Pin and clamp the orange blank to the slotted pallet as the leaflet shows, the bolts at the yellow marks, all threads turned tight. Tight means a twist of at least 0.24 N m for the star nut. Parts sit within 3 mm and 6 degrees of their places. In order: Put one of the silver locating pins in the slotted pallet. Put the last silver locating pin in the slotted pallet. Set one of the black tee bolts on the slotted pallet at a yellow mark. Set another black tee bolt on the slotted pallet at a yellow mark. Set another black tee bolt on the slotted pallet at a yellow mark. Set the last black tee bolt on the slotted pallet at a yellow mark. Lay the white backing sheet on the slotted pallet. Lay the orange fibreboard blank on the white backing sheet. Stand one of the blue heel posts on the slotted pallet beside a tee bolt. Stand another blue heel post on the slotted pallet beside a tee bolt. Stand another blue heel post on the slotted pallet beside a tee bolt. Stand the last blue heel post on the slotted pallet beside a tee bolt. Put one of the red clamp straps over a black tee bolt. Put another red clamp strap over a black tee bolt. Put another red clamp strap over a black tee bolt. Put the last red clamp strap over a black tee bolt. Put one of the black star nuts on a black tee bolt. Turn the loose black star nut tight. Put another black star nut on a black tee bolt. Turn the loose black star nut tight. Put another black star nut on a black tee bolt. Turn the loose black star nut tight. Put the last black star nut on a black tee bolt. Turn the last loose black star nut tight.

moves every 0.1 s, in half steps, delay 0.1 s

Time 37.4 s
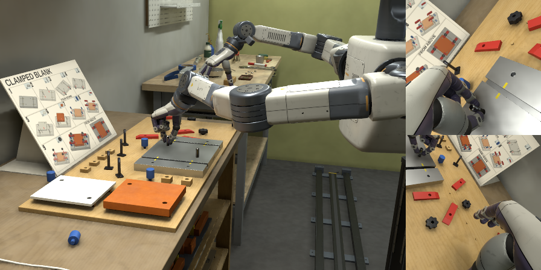C517 R513583670500600500406500467096t515488623i521606624m504606625r487607622l472604602e615549691 L475615599496600502580505440000t515464623i516443625m507455563r490457556l478458551e530565507

Lt500501500i500499500
Lt499503500i499497500
Lt500503500
hold
Lt500502500i500498500m500500502r500501502l500501501
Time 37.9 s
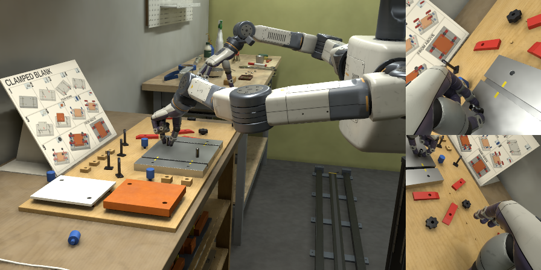C517 R513583671500600500406500467096t515488623i521606624m504606625r487607622l472604602e615549691 L475615599496600502580505440005t515467624i516440625m507455563r490457556l478458551e530566507

Lt500502500i500497500m500501507r500502506l501502505
Lt500502500r500501504l500501504
Lm500503505r500503504l501503504
Lt500502500m499501504r500502504l501502503
Li499499500m499501503r500501505l501501503
Lm499499504l500500502
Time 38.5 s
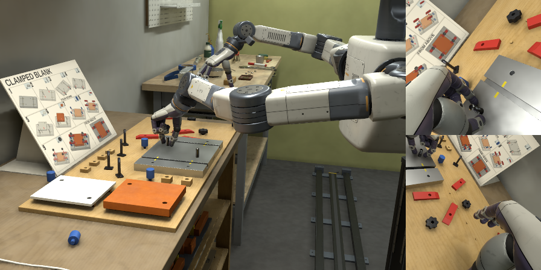C517 R513583670500600500406500467096t515488623i521606624m504606625r487607622l472604602e615549691 L475615599496600502580505440007t515470624i516437625m506458571r490460563l479462557e530566507

Lm500500502
Rm500499500 Lm500499502l500500502
Ri498500500m500485500r500492501l500498501 Lt500500501
Ri496500500m500453485r500462496l502480507
Ri495500500m501444465r502437471l505448498
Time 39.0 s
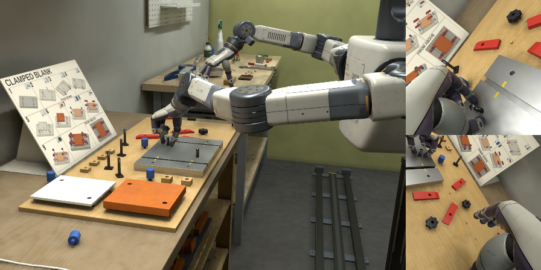C517 R513583670500600500406500467094t515488623i519606624m504588624r487595623l472599605e615549691 L475615599496600502580505440009t515470624i515436625m506457574r490460566l479461560e530565507

Rm502456453r502445450l507437471
Ri498500500m502481463r502471451l505457452
Rr501494471l503484462
Rl500501482
Rr501501497
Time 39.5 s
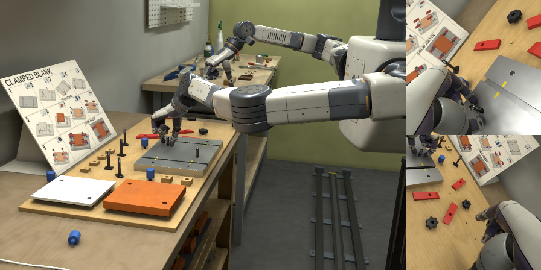C517 R513583670500600500406500467072t515488623i516605624m506544575r490540568l479538564e615549691 L475615599496600502580505440009t515470625i515436625m506457574r490460566l479461560e530565507

R495500495500498500500t500511501i500489501l500501497 L500494500
R487502485500496500500 L500482500t501501500
R473506467500492500500t500513501i500487501r500500499 L499464494
R455510447498488500500t500512500i500487500 L500446482500498500500
R437512426498482500500t500513500i499487500 L499444459500496500500e492466455
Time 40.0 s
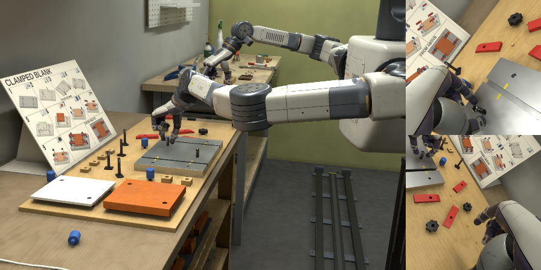C517 R510584666500600500407500464053t515500624i516592625m506544575r490540566l479539560e609551691 L475610598496600502580505440009t515471625i515436625m506457574r490460566l479461560e530562505

R422514410500478502500t500513500i500488500 L500454428500494498500t499499500
R412514398500476502500t500512500i500488500 L500466402500492498500
R411516396500476502500t500511500i500488500 L501472385500490498500
R412516398500476502500t500509500i500488500 L500474383498490498500
R414516399500476502500t500509500i500495500e392522445 L500474381498490498500e516486395
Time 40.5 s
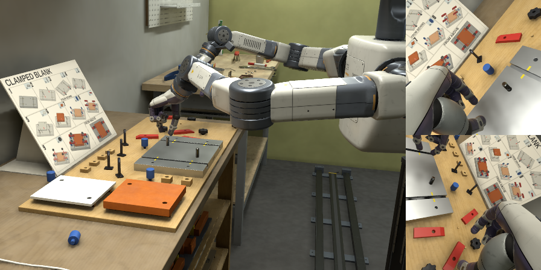C517 R489588643499600499416499446024t515519624i515572625m506543575r490540566l479539560e580560683 L475600576496600503584505446009t515470625i515436625m506457574r490460566l479461560e529558482

R414516399500476502500t500509500i500495500e393514437 L502474382498492498500e523482399
R412516398499476504500t500502499i500495499m500500499l500500499 L503474380498492498500e526482403
R412516398497476503500t501515496i502481495m500500497r500500498l500500498 L502476382498490498500
R412516398498476502500t500505499i500495499m500500499r499500500l500500499 L500474381498490498500
R414516400500476502500t501518495i502486495m500500498r500500498l501500498 L500474381498490498500
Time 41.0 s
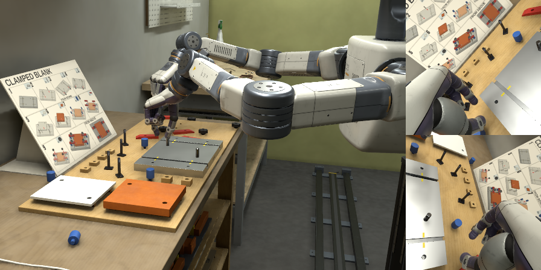C517 R466592617498600497429497429004t516532623i516557623m506543573r490540565l478539559e553563664 L475593546497600501588503453009t515470625i515436625m506457574r490460566l479461560e536555458

R414516399499476504500t500497501i499505502m500500501r500500501l501500501 L503474380498490498500
R419516406499478504500t500494502i499508502m500500502r500500501 L502476384498490498500e548488425
R425514413500480502500m500500502 L503476388498492498500e548484431
R438514431500484502500t499494502 L502476394500492498500e546486441
R454522449500488502500 L502478402500492498500
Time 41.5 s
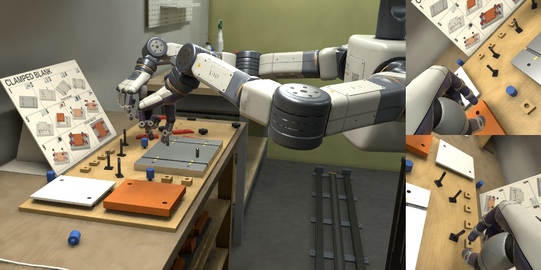C517 R446596593499600496445495417008t515530624i516563625m506543574r490540566l479539560e534560631 L475587516499600500592501460009t515470625i515436625m506457574r490460566l479461560e548552439

R472528471500492502500 L501480416500494498500
R487534487 L501488441498496498500
R494528499 L500492465498496500500
R500518502 L499496487
hold
